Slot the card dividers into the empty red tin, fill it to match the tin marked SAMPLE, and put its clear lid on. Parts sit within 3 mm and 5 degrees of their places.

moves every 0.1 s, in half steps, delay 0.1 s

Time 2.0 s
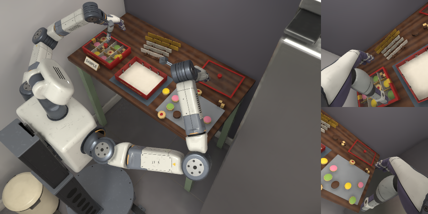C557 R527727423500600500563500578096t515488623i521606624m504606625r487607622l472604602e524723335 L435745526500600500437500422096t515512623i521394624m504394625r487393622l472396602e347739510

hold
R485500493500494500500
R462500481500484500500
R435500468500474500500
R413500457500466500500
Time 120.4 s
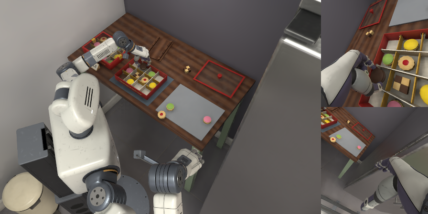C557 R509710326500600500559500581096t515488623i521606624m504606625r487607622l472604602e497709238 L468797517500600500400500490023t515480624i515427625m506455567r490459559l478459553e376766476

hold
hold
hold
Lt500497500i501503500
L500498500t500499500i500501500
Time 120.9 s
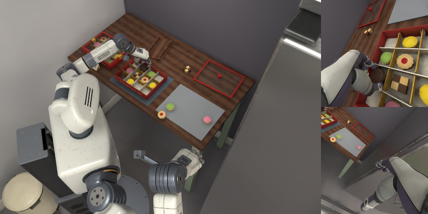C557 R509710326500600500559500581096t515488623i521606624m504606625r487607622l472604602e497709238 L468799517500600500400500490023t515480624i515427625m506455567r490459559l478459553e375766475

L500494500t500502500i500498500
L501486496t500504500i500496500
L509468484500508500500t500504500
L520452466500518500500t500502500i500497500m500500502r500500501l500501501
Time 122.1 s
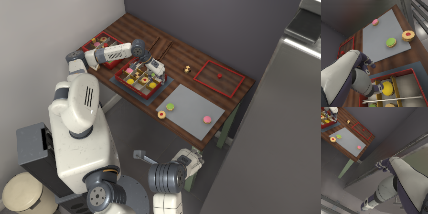C557 R509710326500600500559500581096t515488623i521606624m504606625r487607622l472604602e497709238 L489790478499600501411499545030t515484624i515422626m506456574r491461564l478460557e390756488

L569512382498548499500e614560487
L564522390497548501500e611560476
L541540427500538500500e574546474
L520554466500526500500
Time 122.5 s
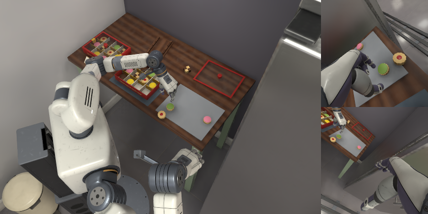C557 R509710326500600500559500581096t515488623i521606624m504606625r487607622l472604602e497709238 L503793454498600500432498573030t515484624i515422626m506457574r491460566l479461559e413766486

L503540491498514499500
hold
hold
L500500500
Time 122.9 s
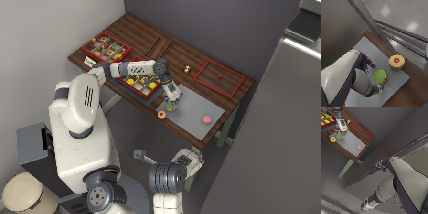C557 R509710326500600500559500581096t515488623i521606624m504606625r487607622l472604602e497709238 L505800450498600500442499581030t515484624i515422626m506457574r491460566l479461559e417771483

L502502501t500495500i500506500
L500514500501500498500
L499524502i500506500
L499520502501500498500t500496500i500506500
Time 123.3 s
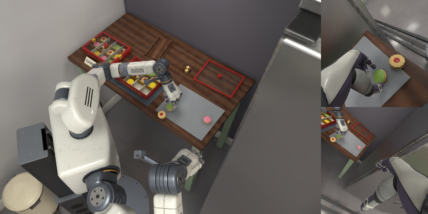C557 R509710326500600500559500581096t515488623i521606624m504606625r487607622l472604602e497709237 L506801450499600500442499581024t515481624i515426626m506457574r491460566l479461559e417771483

L500508500t500499500i500503499
Lt500495499i501507498m500500498r499500498l500500499
Li501506499m500500497r500500497l500500497
Lt501494499m500500497r500500497
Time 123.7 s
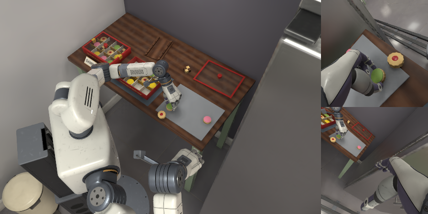C557 R509710326500600500559500581096t515488623i521606624m504606625r487607622l472604602e497709237 L505803450500600501442499581023t515481624i515428625m506457574r490460565l479461559e416772482

Li500506499m500500497r500500497l500500498
L500496500m500500497r500500497l500499498
L499488502
L497462503498506499500t500494499m500500497r500499498l500499498
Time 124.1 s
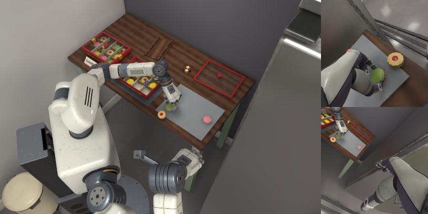C557 R509710326500600500559500581096t515488623i521606624m504606625r487607622l472604602e497709238 L505803450500600501442499581023t515480624i515428625m506456570r490460561l479460556e416772482

L487438508498514499500
L461436529500524500500
L436450548500530500500
L419474560500534500500
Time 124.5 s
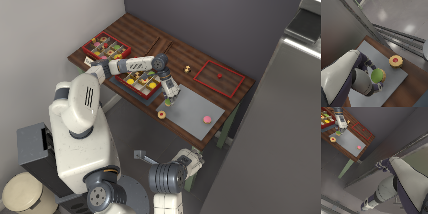C557 R509710326500600500559500581096t515488623i521606624m504606625r487607622l472604602e497709238 L502793452500600500450500587023t515480624i515428625m506456567r490459559l478459554e415767486

L413490566500536500500
L412500568499536502500
L415502565499534502500
L427512554499530502500
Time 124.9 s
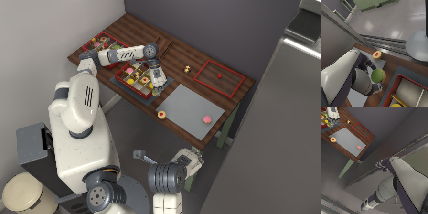C557 R509710326500600500559500581096t515488623i521606624m504606625r487607622l472604602e497709237 L484789466501600500473500596023t515480624i515428625m506456567r490459559l478459554e402756491

L444520541501522503500
L469516523501512503500
hold
L500502500500502500500
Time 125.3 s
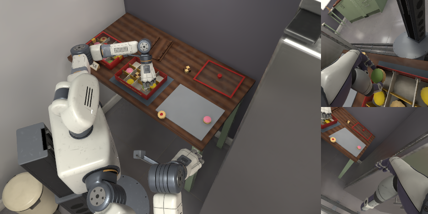C557 R509710326500600500559500581096t515488623i521606624m504606625r487607622l472604602e497709237 L473792475500600500489500599023t515480624i515428625m506457567r490459559l478459554e394749492

hold
hold
L500514500
L503526499
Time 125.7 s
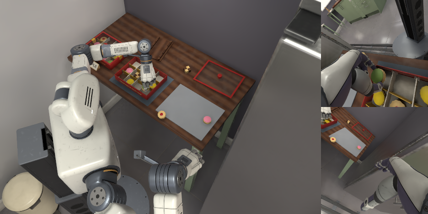C557 R509710326500600500559500581096t515488623i521606624m504606625r487607622l472604602e497709238 L473792475500600500490500600023t515480624i515428625m506457567r490459559l478459554e394750492

L503534499
L500530500
L500518500
L500506500
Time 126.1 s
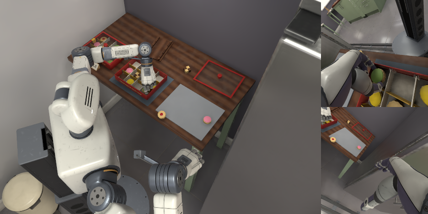C557 R509710326500600500559500581096t515488623i521606624m504606625r487607622l472604602e497709238 L473797475500600500490500600023t515480624i515428625m506457567r490459559l478459554e394752491

hold
hold
Lt500497500i501503500
L500498500t499500500i500501500
L500494500t500502500i500498500
